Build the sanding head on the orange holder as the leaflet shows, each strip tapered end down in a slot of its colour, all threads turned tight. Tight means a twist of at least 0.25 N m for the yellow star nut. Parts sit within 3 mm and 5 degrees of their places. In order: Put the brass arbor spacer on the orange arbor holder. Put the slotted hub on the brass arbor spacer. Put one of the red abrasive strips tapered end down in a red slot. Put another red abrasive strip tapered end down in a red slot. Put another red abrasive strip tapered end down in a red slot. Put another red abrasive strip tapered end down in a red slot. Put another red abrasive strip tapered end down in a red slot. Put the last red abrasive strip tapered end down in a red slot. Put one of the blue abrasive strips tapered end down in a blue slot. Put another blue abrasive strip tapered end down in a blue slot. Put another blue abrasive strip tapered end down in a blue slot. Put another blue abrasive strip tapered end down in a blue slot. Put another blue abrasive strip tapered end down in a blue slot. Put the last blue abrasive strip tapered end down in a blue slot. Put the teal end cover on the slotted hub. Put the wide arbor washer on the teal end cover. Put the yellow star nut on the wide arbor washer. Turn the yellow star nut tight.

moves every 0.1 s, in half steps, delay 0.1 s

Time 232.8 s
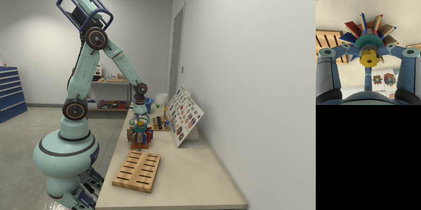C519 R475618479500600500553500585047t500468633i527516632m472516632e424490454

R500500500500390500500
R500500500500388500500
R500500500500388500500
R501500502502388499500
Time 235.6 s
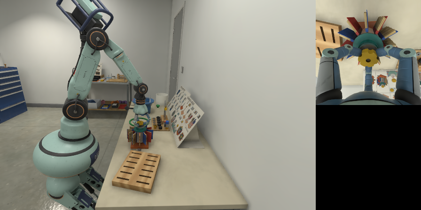C519 R476619479500600499566500575036t500474632i522514632m478513631e424490454

R500498500501612502500
R500500500500610500500
R500500500500612500500
R498498501500612500500
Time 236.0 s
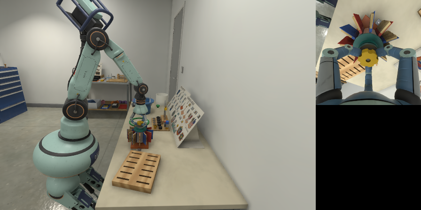C519 R476619479500600500599500510036t500474632i523514632m478513631e424490454

R498500501500612500500
R500500500500614500500
R500498500500612500500
R500500500500610500500
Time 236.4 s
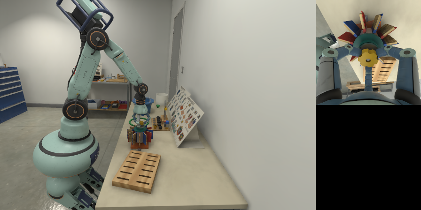C519 R476619479500600500564500424036t500474632i522514632m478513631e424490454

R500500500500610500500
R500498500500612500500
R500500500500612500500i487491492m511492494
R500500500500612500500t500508496i490493494m508493495
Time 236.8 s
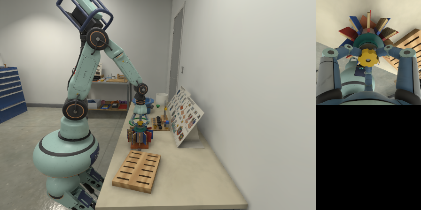C519 R476619479500600500496500400036t500474632i522514632m478513631e424490454

R500498500500604500500t500503499i496497499m503498499
R500500500500594500500t500499500i501501500m499501500
R501500502500556500500t500497500i503502500m498502500
R500500500500520500500t500495500i504502500m496502500
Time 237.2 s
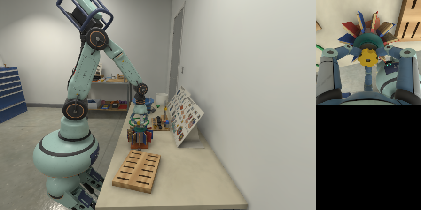C519 R476619479500600500427500432038t500473632i523514633m477514632e424490454

R500500500
Rt500498500
R500500500500492500500t500499500
R500500500500458500500m499500500
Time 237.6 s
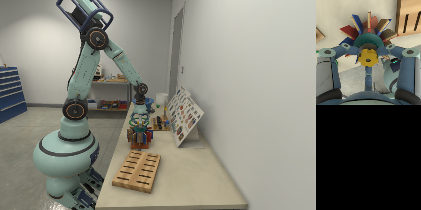C519 R476619479500600500421500439046t500469632i527516632m474516632e424490454

R500500500500422500500
R500500500500400500500
R500500500499392498500
R500500500499390498500
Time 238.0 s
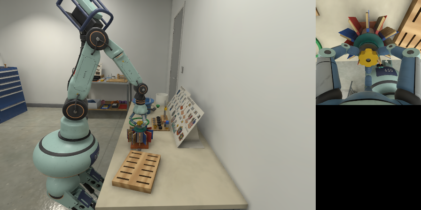C519 R476619479500600500461500408047t500468632i527516633m473516632e424490454

R500500500500390500500
R500500500500388500500
R500500500500388500500m499500500
R500500500500388500500
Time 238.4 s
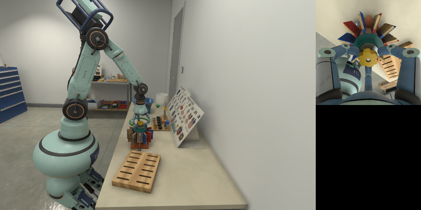C519 R476619479500600500544500410047t500468632i527516633m473516632e424490454

R500500500500388500500
R500500500500390500500
R500500500500386500500
R500500500500386500500
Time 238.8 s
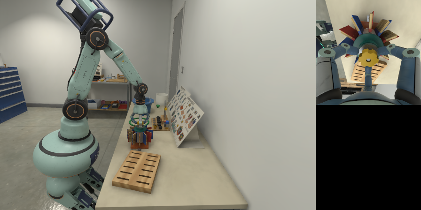C519 R476619479500600500597500474048t500468632i527516633m472516632e424490454

R500500500500388500500
R500500500500388500500
R500500500499390498500
R500500500499388498500
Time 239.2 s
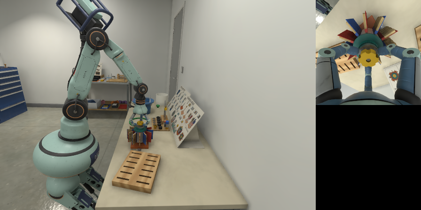C519 R476619479500600500582500557048t500468632i527516633m472516632e424490454

R500500500500388500500
R500500500500388500500
R500500500500390500500
R500500500499386498500
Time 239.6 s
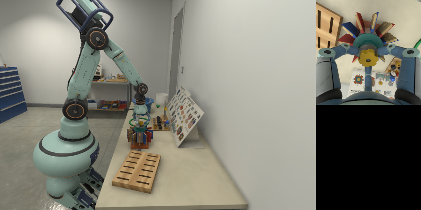C519 R476619479500600500512500599048t500468632i527516633m472516632e424490454

R500500500499388498500
R500500500500388500500
R500500500500390500500
R500500500500388500500
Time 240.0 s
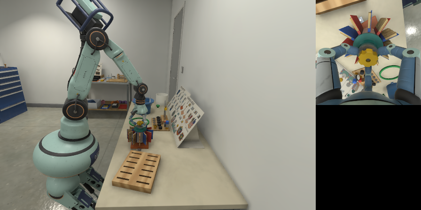C519 R476619479500600500424500565048t500468632i527516633m472516632e424490454

R500500500500390500500t500504500i496497500m504498500
R500500500499394498500
R500500500499410498500
R500500500500444500500t500506500i501500500m504498500
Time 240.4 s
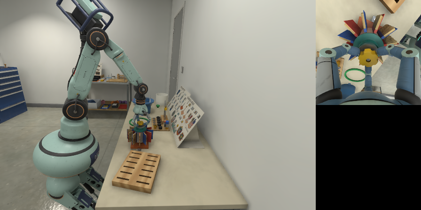C519 R476619479500600500400500499042t500471632i525514633m474514632e424490454

Rt500501500i501501500m504498500
Rt500502499i497498499m502499499
Rt500506497i491495496m508496496
R499500498500506500500t500509496i488493494m510494494
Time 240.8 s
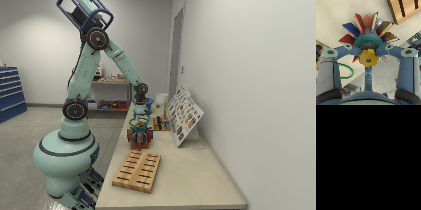C519 R476619479500600500403500474039t500472633i524514633m476513632e424490454

R500500500500540500500
R500500500500578500500t500509496m511494494
R500500500500600500500i489494494
R498500501500610500500t500510495i487494493m512492493
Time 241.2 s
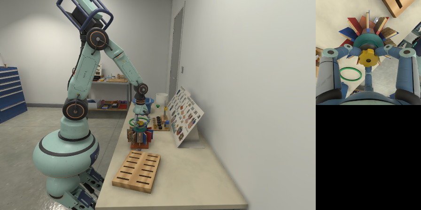C519 R476619479500600500400500504037t500473632i523512632m477513632e424490454

R498500501500612500500t500511494i486493492m513491492
R500500500500614500500
R500500500500612500500
R498500501500612500500
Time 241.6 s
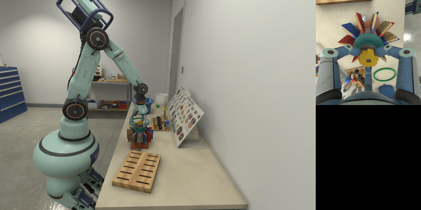C519 R476619479500600499437500577036t500474632i523512632m478513632e424490454

R500500500501612502500
R500500500501614502500
R500500500500612500500
R501500502500612500500
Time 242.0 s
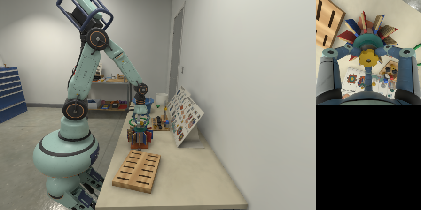C519 R476619479499600500517500599036t500474632i523512632m478513632e424490454

R501500502500614500500
R500500500500612500500
R500500500500614500500
R500500500500614500500
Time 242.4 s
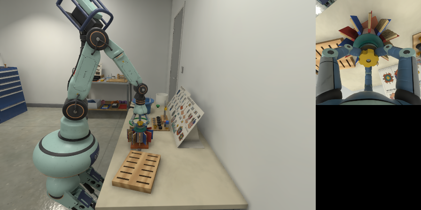C519 R476619479500600500586500552036t500474632i523512632m478513632e424490454

R500500500500614500500
R502500499501612502500i485494492m513490492
R502500499501612502500
R500500500500614500500
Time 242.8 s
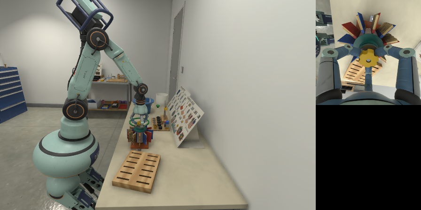C519 R476619479500600500595500469036t500474632i523512632m478513632e425490455

R500500500500612500500
R500500497500612500500
R499500498500614500500
R499500498500612500500
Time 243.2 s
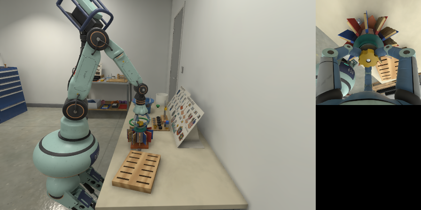C519 R476619479500600500539500408036t500474632i522513632m477512632e425490455

R499500498500610500500
R499500498500612500500t500508496i489495495m510493494
R499500498500606500500t500503499i496498499m504497499
R499500498500594500500t500499500i501500500m499500500
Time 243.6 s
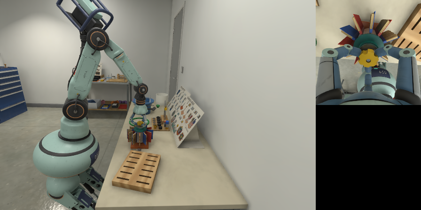C519 R476619479500600500447500415036t500473632i522512632m477512632e424490454

R500500500500556500500t500497500i503502500m498502500
R500500500500518500500t500496500i504503500m496502500
hold
R500500500500500500500
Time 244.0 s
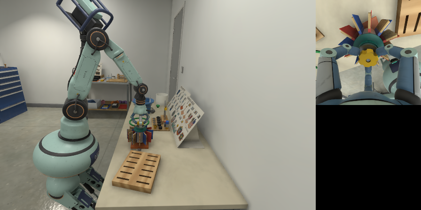C519 R476619479500600500421500438042t500470632i525514632m475514632e424490454

R500500500500494500500m499501500
R500500500500460500500i501501500
R500500500500422500500
R500500500500400500500
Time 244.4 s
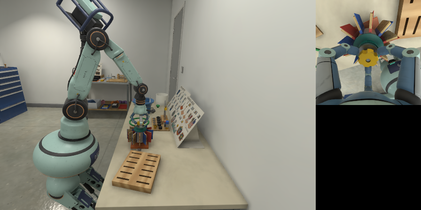C519 R476619479500600500436500423047t500468633i527515633m473515632e424490454

R500500500500392500500
R500500500500388500500
R500500500500386500500
R500500500502386499500
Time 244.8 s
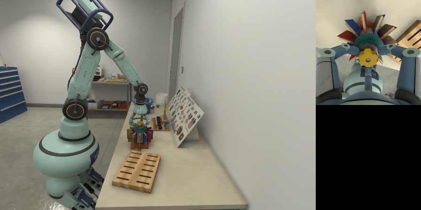C519 R476619479500600500502500400047t500468633i528516633m473515632e425490455

R500500500502390499500
R500500500500390500500
R500500500500386500500
R500500500500388500500
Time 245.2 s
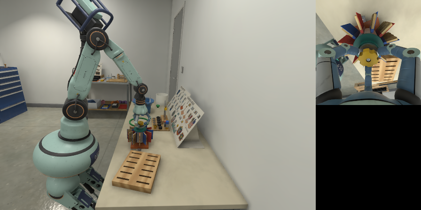C519 R476619479500600500578500437047t500468633i528516633m473515632e424490454

R500500500499388498500
R500500500499388498500
R500500500500388500500
R500500500500388500500
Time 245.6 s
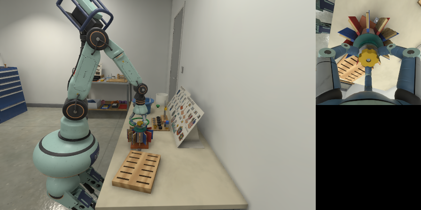C519 R476619479500600500599500517047t500468633i528516633m473515632e424490454

R500500500500390500500
R500500500500388500500
R500500500500388500500
R500500500499388498500
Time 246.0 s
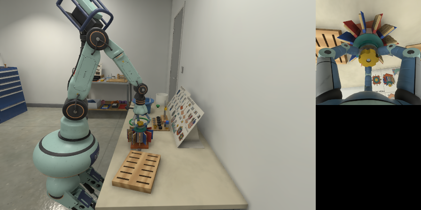C519 R476619479500600500551500586047t500468633i528516633m473515632e424490454

R500500500499388498500
R500500500500386500500
R500500500500388500500
R500500500499388498500
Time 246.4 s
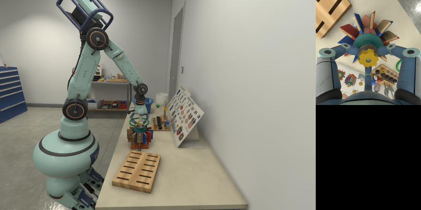C519 R476619479500600500468500595047t500468633i528516633m473515632e424490454

R500500500499390498500
R500500500500388500500
R500500500500390500500t500504500i496498500m504498500
R500500500500396500500
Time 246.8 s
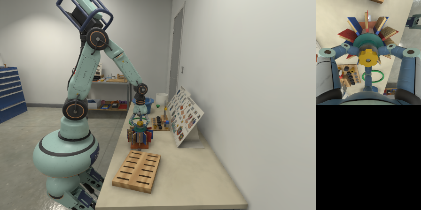C519 R476619479500600500408500538047t500468633i528516633m473515632e424490454

R500500500500408500500i496498500
R500500500500444500500i496497500m504498500
R500500500500480500500i496497500m500501500
Rt500503499i497498499m503499499
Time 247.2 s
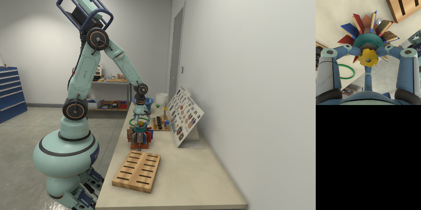C519 R476619479500600500403500476040t500472633i524514633m475514633e424490455

Rt500507497i493495495m509496495
R500500500500508500500t500509496i490494494m512494494
R500500500500540500500
R500500500500578500500t500507497
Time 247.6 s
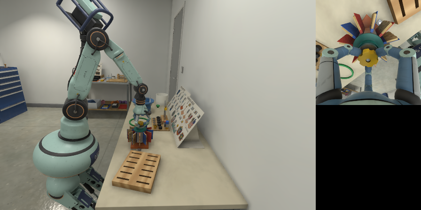C519 R476619479500600500403500476037t500474632i522513632m476514632e424490455

R500500500500600500500m509493495
R500500500500610500500t500508497i489494494m511492494
R500500500500612500500t500509496i488493493m512491493
R500500500500614500500t500510495i486492492m514491492
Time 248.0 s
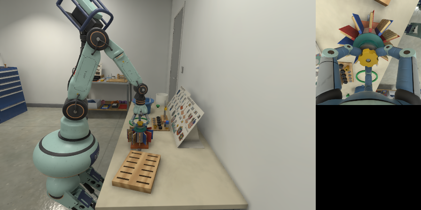C519 R476619479500600500410500544037t500474632i522513632m477514632e424490455

R500500500501614502500
R500500500501612502500
R500500500500612500500i487493492m513491492
R499500498500612500500
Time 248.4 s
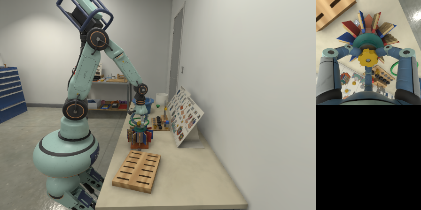C519 R476619479500600500475500597036t500474632i522513632m477513632e425490455

R499500498501612502500
R500500500501614502500
R500498500500614500500
R500498500500612500500
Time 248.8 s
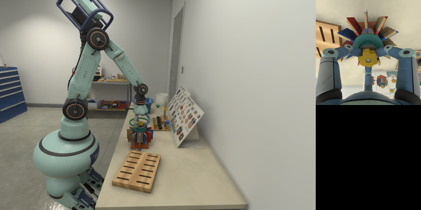C519 R476619479500600500557500582036t500474632i522513632m477513632e425490455

R500500500500612500500
R500500500500614500500
R500498500502612499500
R500500500502614499500
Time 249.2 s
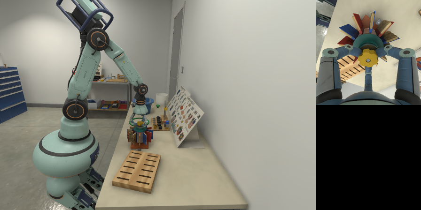C519 R476619479500600499599500511036t500474632i522513632m477513632e425490455

R500500500501612502500
R500498500501612502500
R500500500500612500500
R500500500500612500500
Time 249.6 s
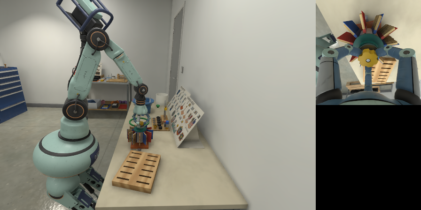C519 R476619479499600500573500431036t500474632i522513632m477513632e425490455

R500498500500612500500
R500500500500614500500
R500500500500612500500
R500498500500612500500t500508496i490494494m510493494
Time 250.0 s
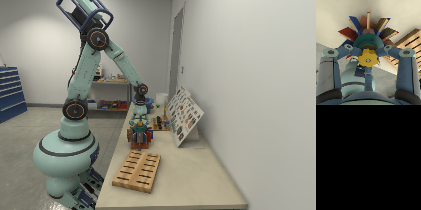C519 R476619479500600500486500401036t500474632i522513632m477513632e425490455

R500500500500608500500t500503499i496498499m504497499
R500500500500594500500t500499500i501500500m499500500
R500500500500556500500t500497500i503501500m498501500
R500500500500518500500t500495500i504502500m496502500
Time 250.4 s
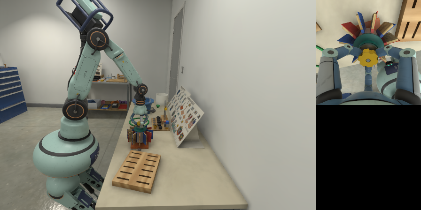C519 R476619479500600500426500433038t500473632i523514633m476514633e425490454

hold
hold
R500500500500460500500i502501500
R500500500500418500500
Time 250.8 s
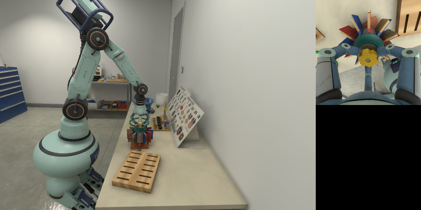C519 R476619479500600500423500436047t500468632i526515633m472516633e424490454

R500500500500398500500
R500500500500392500500
R500500500499390498500
R500500500499388498500
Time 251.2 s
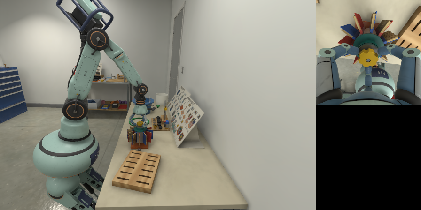C519 R476619479500600500479500402048t500468632i527516633m472516633e425490455

R500500500500388500500
R500500500500390500500
R500500500500388500500
R500500500500388500500
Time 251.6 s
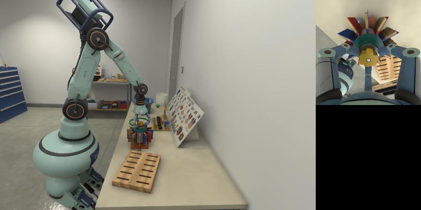C519 R476619479500600500569500427048t500468632i528516633m472516633e424490455

R500500500500390500500
R500500500500388500500
R500500500500390500500
R500500500500388500500
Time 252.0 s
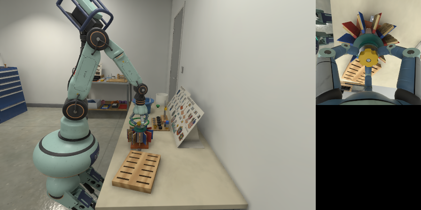C519 R476619479500600500600500492048t500468632i528516633m472516633e425490455

R500500500500390500500
R500500500499388498500
R500500500499388498500
R500500500500388500500
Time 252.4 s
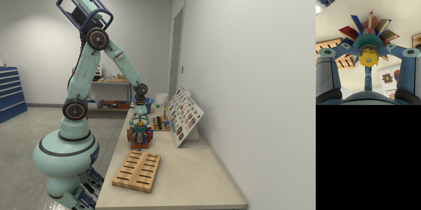C519 R476619479500600500571500570048t500468632i528516633m472516633e424490455

R500500500500390500500
R500500500500390500500
R500500500500388500500
R500500500499390498500t500504500i496498500m504498500
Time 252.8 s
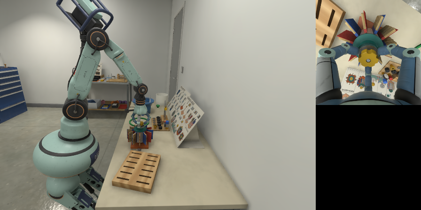C519 R476619479500600500494500600048t500468632i528516633m472516633e425490454

R500500500499396498500
R500500500500410500500i496498500m505498500
R500500500500448500500t500506500i496497500m501500500
R500500500500482500500t500506500i500499500
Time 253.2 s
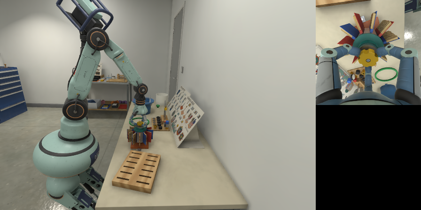C519 R476619479500600500423500564040t500472633i524515633m476514633e425490455

Rt500503499i497497498m504498498
R500500500500500500500t500507496i489493494m512493494
R500502500500506500500t500512492i482489488m518489488
R501500502500540500500t500514491i480488486m519489487
